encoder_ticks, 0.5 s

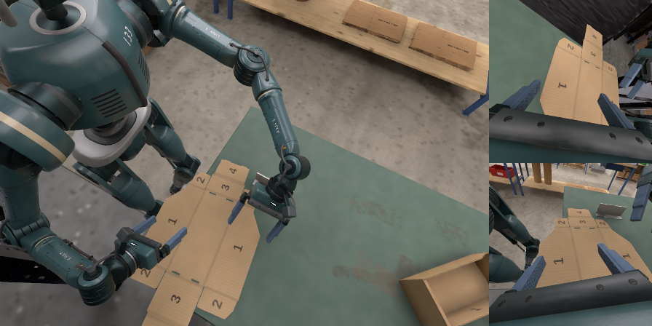R joints -16 27 21 123 -90 93 -90, 310 -220 81, 16 84 -52, 94 3 34, 100. L joints 77 3 -92 50 -52 59 -47, 522 -133 100, -20 -71 -68, -94 -5 33, 110. Torso joints 467. Base. Camera 529 -293 795, -13 43 -89, 91 40 6
1863,2356,2284,3442,1029,3111,1022,100,2929,2078,1004,2620,1453,2722,1509,110,467,0,0,2048

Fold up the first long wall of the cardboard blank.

1842,2347,2276,3437,1007,3099,981,100,2926,2071,1003,2615,1452,2721,1509,110,467,0,0,2048
